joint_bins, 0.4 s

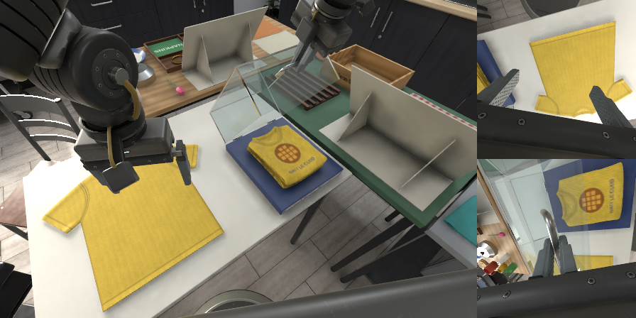R joints 128 31 -113 97 -68 20 42, 591 -217 356, 28 15 -95, -85 -42 -32, 10. L joints 132 18 -101 135 -62 29 -149, 345 110 303, 0 0 -100, 0 100 0, 110. Torso joints 734. Base. Head -8 52. Camera 123 -10 623, 61 -9 -79, -14 -99 0

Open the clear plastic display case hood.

125 113 124 98 139 128 116 16 128 128 128 128 128 128 128 255 128 128 128 128 128 128
